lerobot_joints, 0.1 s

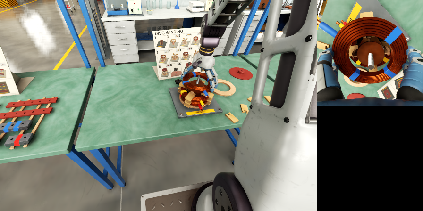R joints 13 25 106 0 49 -53, 799 -116 982, 0 0 -100, 77 64 0, 126, tips 19 -82 141, 18 82 141, -18 83 141, -18 -82 141. Torso joints 402. Base. Camera 295 176 1373, 68 -12 -72, -17 -99 0
{"j1.pos": 12.7, "j2.pos": 25.0, "j3.pos": 105.9, "j4.pos": 0.0, "j5.pos": 49.1, "j6.pos": -52.7, "grip.pos": 100, "thumb_x.pos": 19.1, "thumb_y.pos": -82.3, "thumb_z.pos": 141.3, "index_x.pos": 18.4, "index_y.pos": 82.1, "index_z.pos": 141.3, "middle_x.pos": -18.4, "middle_y.pos": 82.6, "middle_z.pos": 140.9, "ring_x.pos": -18.4, "ring_y.pos": -82.5, "ring_z.pos": 140.9, "t1.pos": 401.5, "forward.pos": 0.0, "left.pos": 0.0, "turn_left.pos": 0.0}

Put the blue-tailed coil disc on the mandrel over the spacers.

{"j1.pos": 12.6, "j2.pos": 24.7, "j3.pos": 105.6, "j4.pos": -0.1, "j5.pos": 49.6, "j6.pos": -52.4, "grip.pos": 100, "thumb_x.pos": 18.0, "thumb_y.pos": -45.4, "thumb_z.pos": 150.0, "index_x.pos": 18.4, "index_y.pos": 22.8, "index_z.pos": 149.0, "middle_x.pos": -18.4, "middle_y.pos": 25.3, "middle_z.pos": 148.9, "ring_x.pos": -18.4, "ring_y.pos": -25.8, "ring_z.pos": 148.9, "t1.pos": 401.8, "forward.pos": 0.0, "left.pos": -0.2, "turn_left.pos": 0.0}
